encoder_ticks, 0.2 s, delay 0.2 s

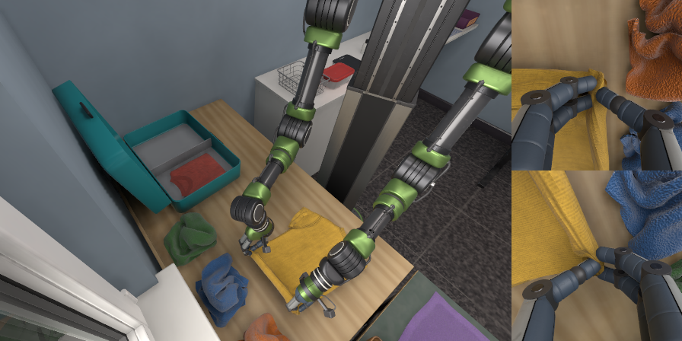R joints 0 16 76 20 -107 44, 570 -203 66, 25 -12 -96, 70 -66 26, 0, tips 0 -4 141, 12 8 144, -12 6 144. L joints -18 19 65 23 -31 149, 663 4 65, 25 -12 -96, 79 -54 27, 0, tips 0 7 142, 12 -9 144, -12 -9 145. Torso joints 718. Base. Camera 909 -42 942, -58 -27 -77, -46 89 3
2050,2226,2912,2277,835,2547,0,0,-4,141,12,8,144,-12,6,144,1844,2262,2787,2314,1698,3738,0,0,7,142,12,-9,144,-12,-9,145,718,0,0,2048

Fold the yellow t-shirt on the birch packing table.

2050,2220,2897,2272,879,2537,0,0,18,126,12,-12,134,-12,-12,134,1843,2269,2749,2356,1748,3693,0,0,-17,126,12,12,133,-12,11,134,718,0,0,2048
